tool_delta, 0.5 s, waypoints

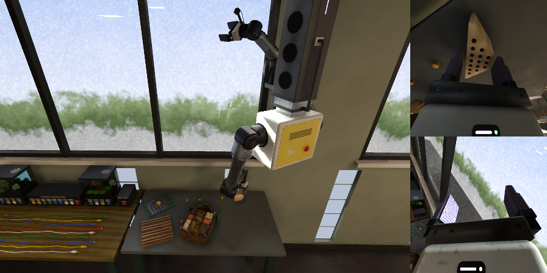R 118 -22 1298, -78 1 62, 50 -59 63, 94. L 280 1115 1264, 0 100 0, 81 0 -58, 58. Base. Camera 1189, 0 44 90, 100 0 0

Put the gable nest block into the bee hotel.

R500500500 L500500513500500500460
